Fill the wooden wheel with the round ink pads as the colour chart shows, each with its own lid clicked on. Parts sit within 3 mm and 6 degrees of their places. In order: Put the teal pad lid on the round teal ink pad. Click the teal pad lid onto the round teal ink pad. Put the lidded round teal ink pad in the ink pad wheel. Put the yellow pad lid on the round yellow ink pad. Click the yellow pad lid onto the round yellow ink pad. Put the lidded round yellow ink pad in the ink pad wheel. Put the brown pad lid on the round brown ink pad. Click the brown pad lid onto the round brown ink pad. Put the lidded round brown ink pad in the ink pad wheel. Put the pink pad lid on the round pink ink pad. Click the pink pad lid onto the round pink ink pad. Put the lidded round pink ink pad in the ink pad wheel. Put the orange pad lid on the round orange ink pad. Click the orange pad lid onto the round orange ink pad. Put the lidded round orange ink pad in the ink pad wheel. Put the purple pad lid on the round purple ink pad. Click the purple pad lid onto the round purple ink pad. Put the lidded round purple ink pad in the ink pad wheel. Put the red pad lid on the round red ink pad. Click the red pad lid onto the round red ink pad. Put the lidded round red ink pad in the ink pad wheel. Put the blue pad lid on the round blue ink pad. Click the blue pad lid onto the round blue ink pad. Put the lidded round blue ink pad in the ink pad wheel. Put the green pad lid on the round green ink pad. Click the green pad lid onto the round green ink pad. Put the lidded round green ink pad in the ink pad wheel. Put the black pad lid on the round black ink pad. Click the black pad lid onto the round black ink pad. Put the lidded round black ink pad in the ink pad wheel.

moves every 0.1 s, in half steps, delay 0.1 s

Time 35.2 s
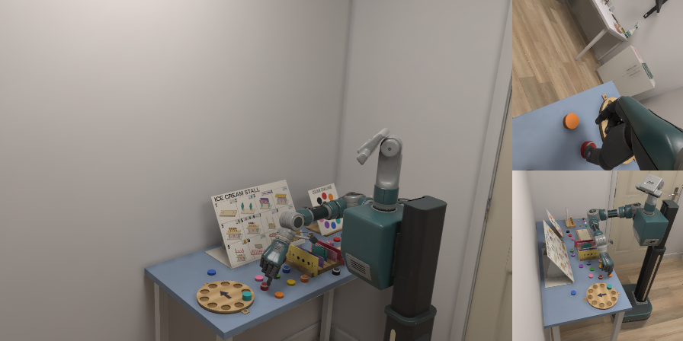C516 R527710635476597509463499407026t515519624i515576626m506543574r490540565l479539558e616662700

R579506553507484519500
R568510546507486516500
R553510536504488514500e584504505
R535514524502492510500e558500502
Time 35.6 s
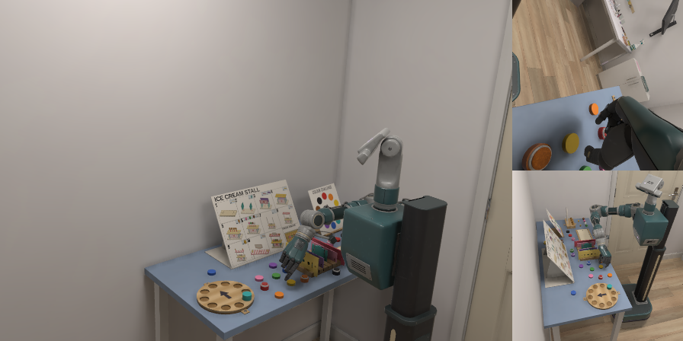C516 R541711646462592510473499404026t515519624i515576626m506543574r490540566l479539559e638663703

R521514512502494507500e537502500
Re518504500
R503504500
R498500499
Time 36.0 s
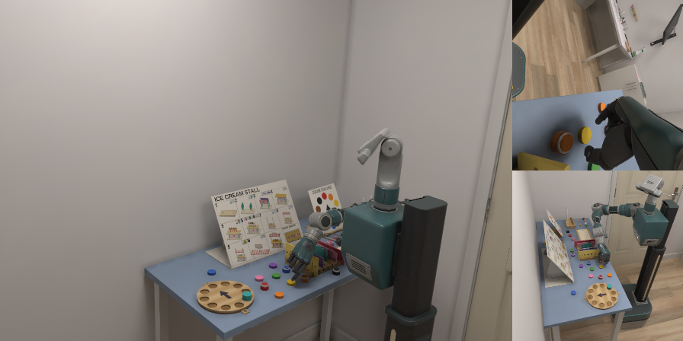C516 R545713649457590509477499403026t515519624i515576626m506543574r490540566l479539559e642664703

hold
hold
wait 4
R491510498
R485520496
